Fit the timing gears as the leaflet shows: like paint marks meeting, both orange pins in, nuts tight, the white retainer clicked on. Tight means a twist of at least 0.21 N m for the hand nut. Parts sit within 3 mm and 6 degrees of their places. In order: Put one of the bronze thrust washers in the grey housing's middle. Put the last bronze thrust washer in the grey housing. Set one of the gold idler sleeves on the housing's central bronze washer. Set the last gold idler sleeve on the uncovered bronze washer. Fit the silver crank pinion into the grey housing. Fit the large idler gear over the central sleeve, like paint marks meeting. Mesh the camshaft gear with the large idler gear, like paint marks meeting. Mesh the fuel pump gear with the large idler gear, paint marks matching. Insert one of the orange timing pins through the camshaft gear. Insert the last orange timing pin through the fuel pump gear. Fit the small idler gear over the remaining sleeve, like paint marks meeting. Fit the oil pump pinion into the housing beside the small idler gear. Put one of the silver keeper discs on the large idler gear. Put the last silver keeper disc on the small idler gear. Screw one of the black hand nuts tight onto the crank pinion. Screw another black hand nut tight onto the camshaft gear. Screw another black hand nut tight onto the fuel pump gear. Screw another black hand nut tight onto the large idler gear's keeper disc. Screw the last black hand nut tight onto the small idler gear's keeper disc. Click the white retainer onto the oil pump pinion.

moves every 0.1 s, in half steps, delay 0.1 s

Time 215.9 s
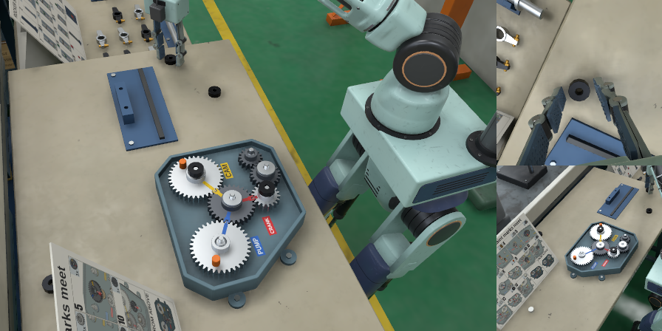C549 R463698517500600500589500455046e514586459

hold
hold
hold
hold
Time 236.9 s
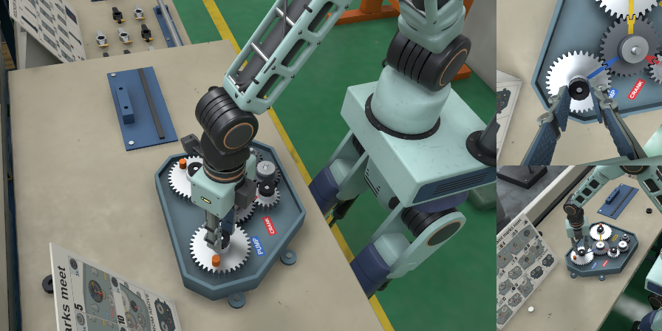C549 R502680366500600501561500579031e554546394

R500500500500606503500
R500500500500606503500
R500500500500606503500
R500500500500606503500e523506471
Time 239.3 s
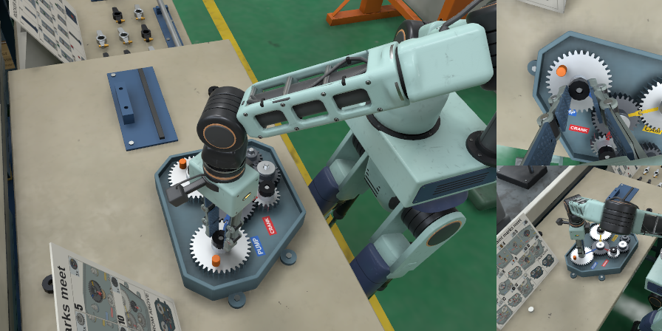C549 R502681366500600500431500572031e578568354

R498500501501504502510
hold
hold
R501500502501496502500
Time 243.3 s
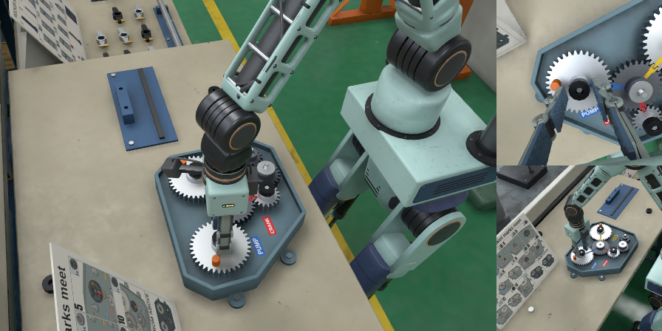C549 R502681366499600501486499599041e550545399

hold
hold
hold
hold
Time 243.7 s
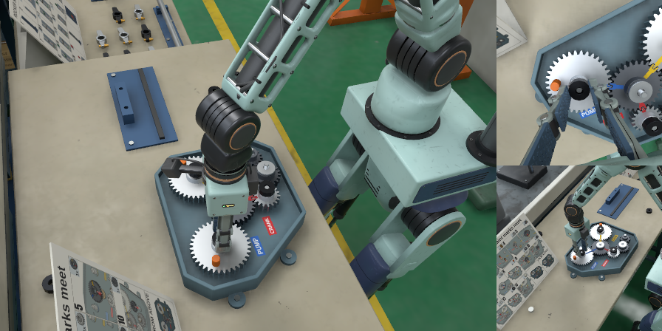C549 R502681366499600501485499599032e550545399

hold
hold
R500500500498542501500
R500500500498584501500
R500500500498598501500e517502475
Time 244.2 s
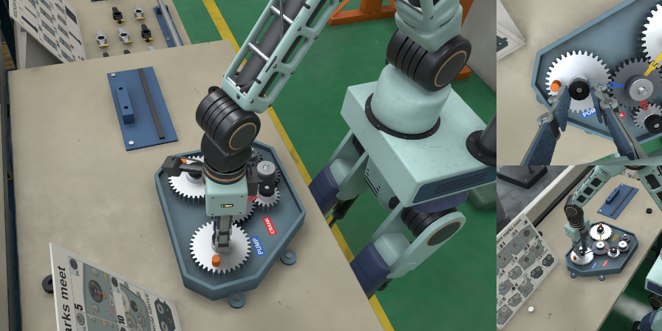C549 R502681366499600501498499600031e550545398

R500500500498598501500
R500500500498596501500
R500500500500596503500
R500500500500596503500
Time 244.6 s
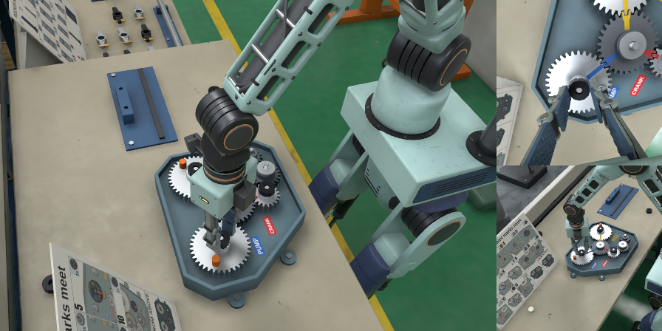C549 R502681366500600501566499575031e554546393

R500500500500598503500
R500500500500596503500e521504475
R500500500500598503500
R500500500500598503500
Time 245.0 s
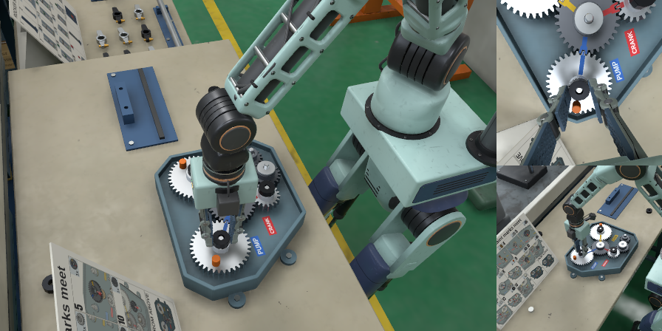C549 R502681366500600501599500511031e557547389

R500500500501596504500
R500500500501596504500
R500500500501594504500e523508471
R498500501501578502500
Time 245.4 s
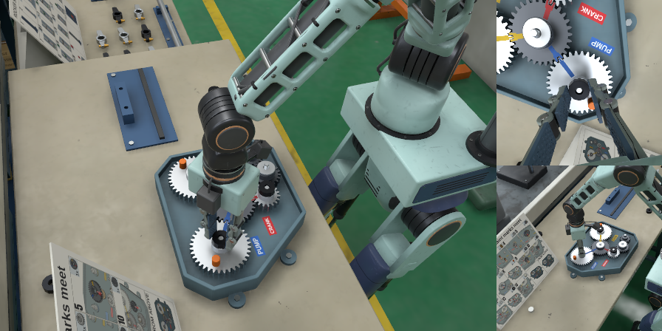C549 R502681366500600500580500440031e560548384

R500500500501560502500
R500500500501554502500
R500500500501552502500
R498500501501552502500
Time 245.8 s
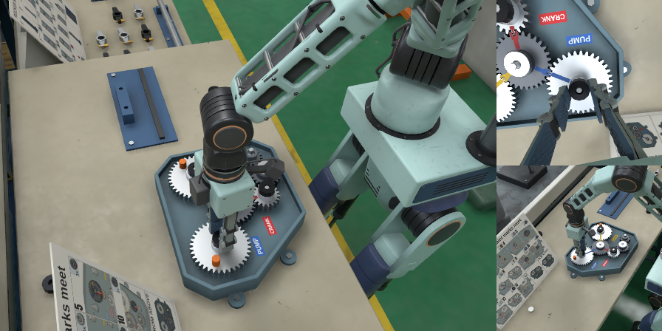C549 R502681366500600500540500409031e563549379

R498500501501550502500e516508478
R500500500501534502500
hold
hold
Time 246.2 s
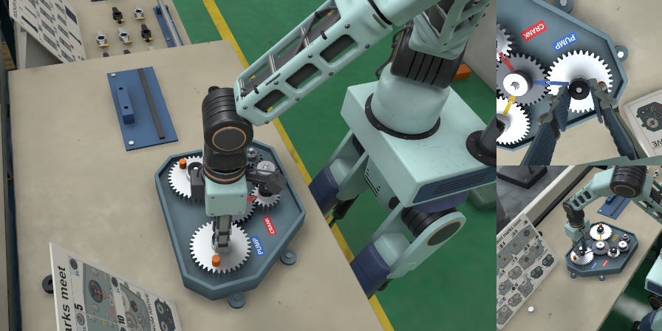C549 R502681366499600501510501401032e565551376

R500500500500504500515
R500500500500504500510
hold
hold
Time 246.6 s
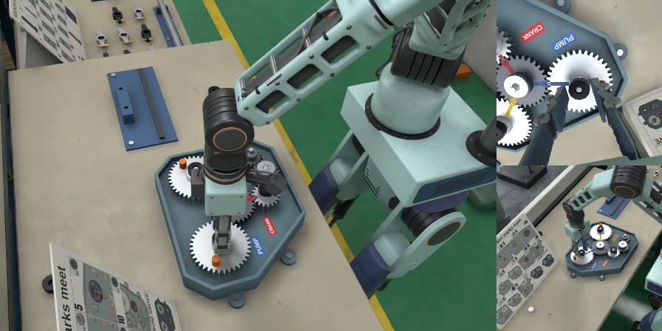C549 R502681366499600501508501400042e566551376

hold
hold
R500476507
R499454518500498500507
R497454550500488500500
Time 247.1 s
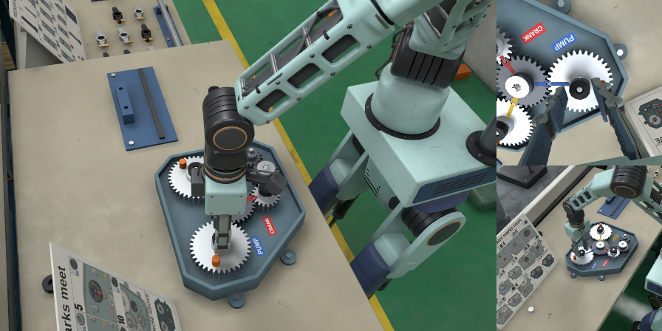C549 R502679366499600501508501400042e567550377

R495468581499478498500
R491484599499472498500
R491498603502466499500
R493502602502464499500
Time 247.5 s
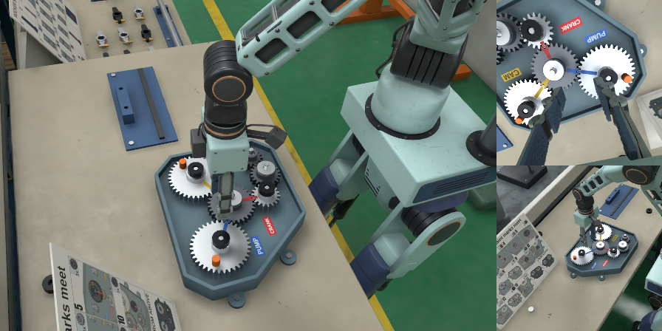C549 R501671382499600500522500402049e567543389

R492502600500464500500e481490541
R493502602500462500500
R493502602502462499500
R493502602502464499500
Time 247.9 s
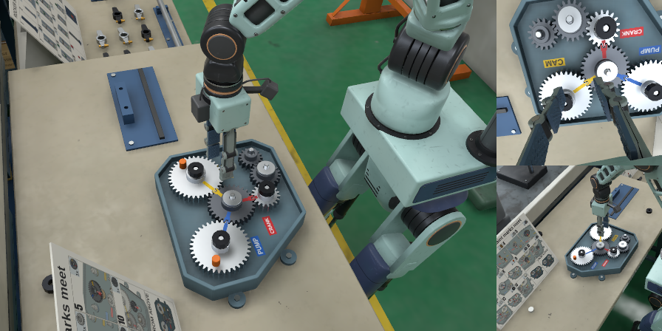C549 R500672404499600499549500413049e562540399

R494502604503464500500
R493502602503462500500
R493502602500462500500
R492504600500464500500
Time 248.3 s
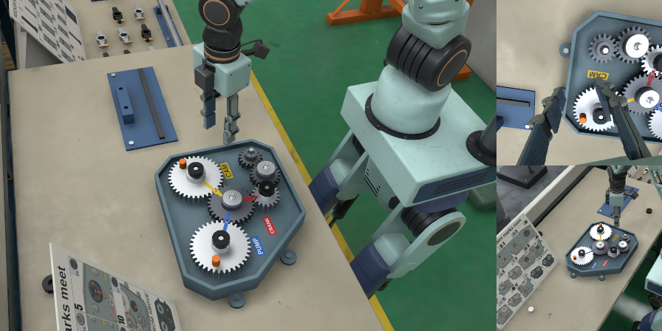C549 R498672427499600500571500430049e557539409

R491504603502464499500e469510532
R493502602502462499500e468512531
R493502602500462500500
R491502603501464502500
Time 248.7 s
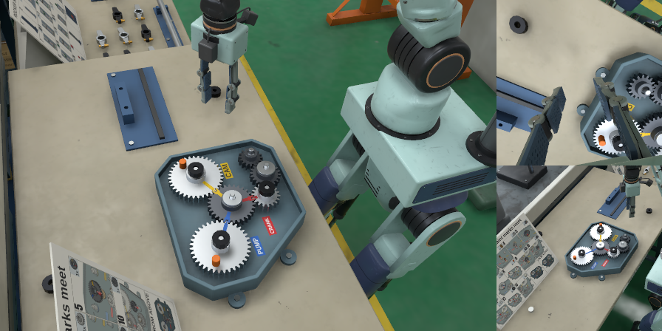C549 R497673450500600499588499452049e550541418

R493504602503464500500
R492506600503462500500
R492516598500462500500
R494542584500464500500
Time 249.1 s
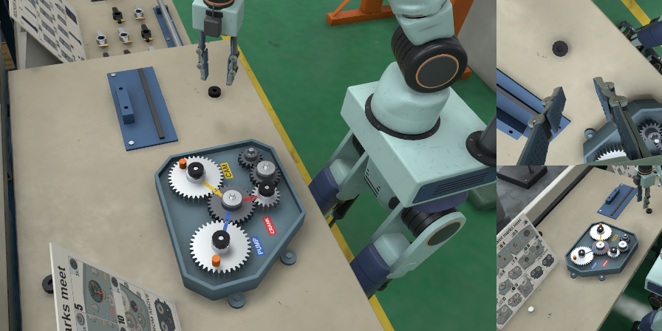C549 R496674472500600500598500479049e543545429

R497564560501466502500e453538547
R496566532501474502500
R498554511501484502500
R501530502501492502500
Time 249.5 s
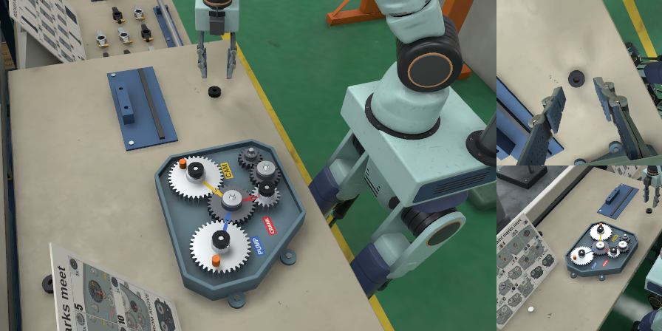C549 R495685486501600499600499504049e534553440

hold
hold
hold
R497510500500510500500
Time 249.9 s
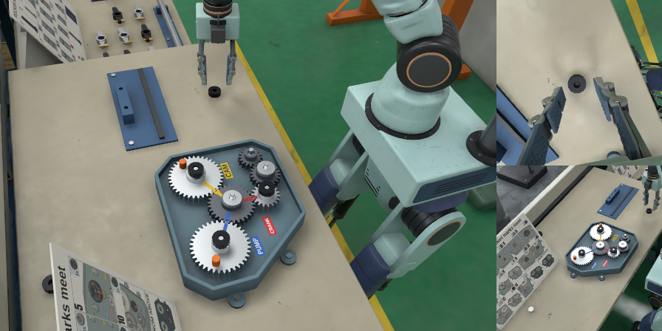C549 R495689487500600500600500507049e532554442

R497522500500522500500
R497526500502526499500
R497526500503526500500
R498526497501518502500
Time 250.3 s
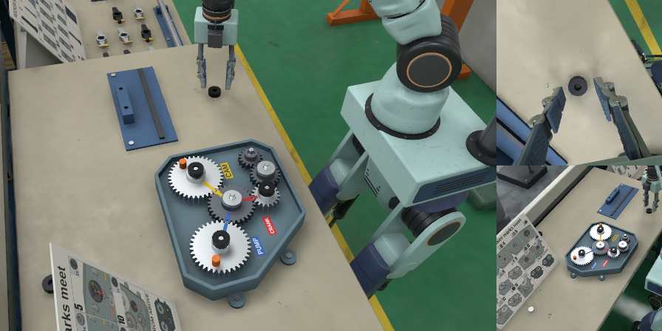C549 R494693487500600500600500494049e529557442

R498524497500508500500
R499514498500504500500
hold
hold
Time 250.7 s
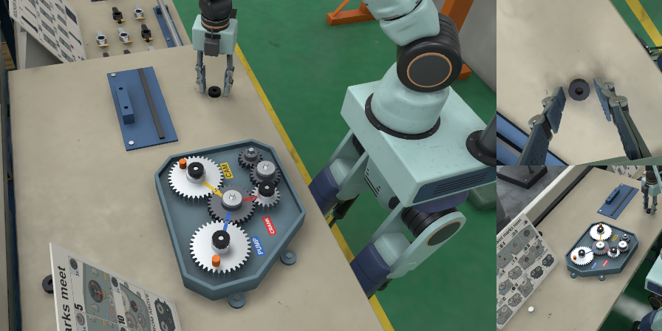C549 R494698486500600500599500485049e527559442

hold
R500500500500500500470
hold
hold
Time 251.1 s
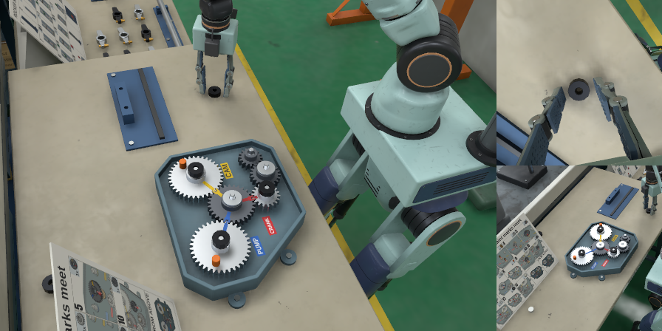C549 R494698486500600500599500485046e527559442

hold
hold
hold
hold
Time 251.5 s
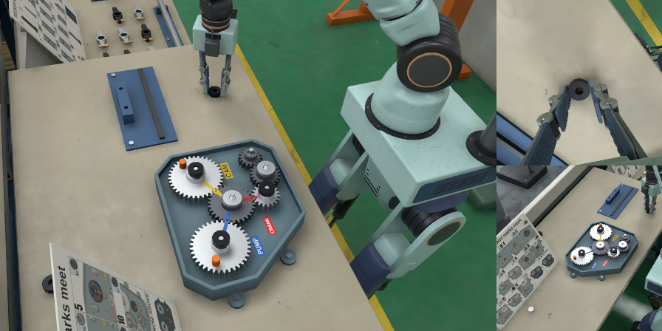C549 R494698486500600500599500485031e527559442

hold
R498474501
R498446501
R500424500e534464472
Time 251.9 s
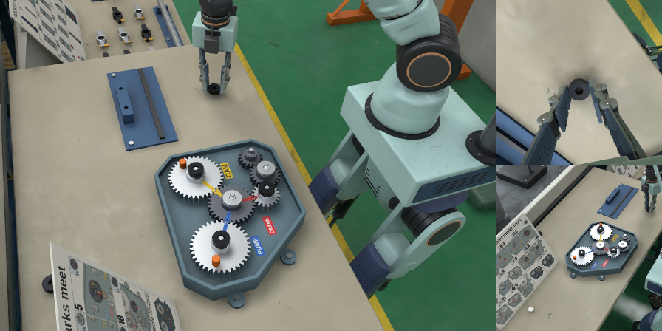C549 R494694486500600500599500485031e528558441

R500418500e537464473
R500446500e524478485
hold
R500502500
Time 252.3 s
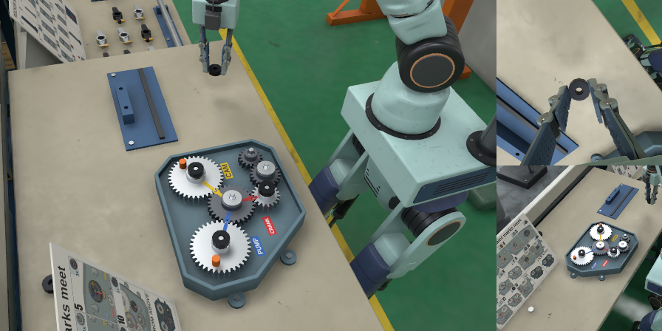C549 R494680486500600500599500485031e535551437

hold
R500496497500498500500
R500476493500494500500
R501458482500488500500
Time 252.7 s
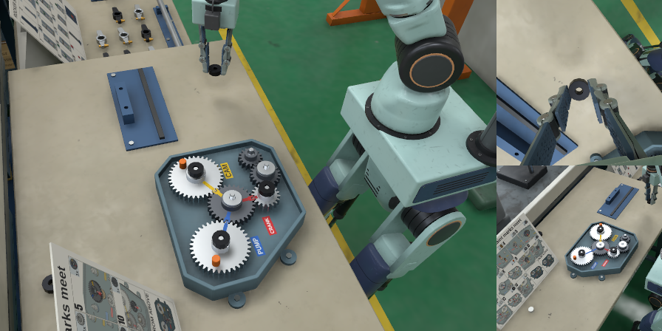C549 R494680486500600500599500486031e535551436

R508460450500478500500
R513474416500468500500
R514486401500464500500
R514494398499462498500
